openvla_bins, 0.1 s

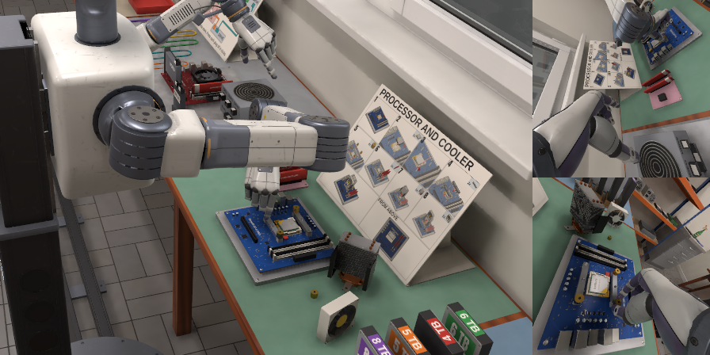R 1 77 1592, -9 82 56, 0 57 -83, 2, tips 16 35 124, 16 60 125, 6 45 65, -10 42 58, -22 42 52. L -18 -287 1785, 17 66 73, -68 -46 57, 65, tips 15 7 124, 15 -101 125, 6 -44 74, -10 -40 66, -21 -39 60. Camera 1008, 8 -82 -56

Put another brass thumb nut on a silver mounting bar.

128 128 128 125 160 150 0 128 128 128 128 128 128 128 128 128 128 128 128 128 128 128 128 128 128 128 128 128 171 128 128 128 128 128 128 128 128 128 128 128 128 128 128 128
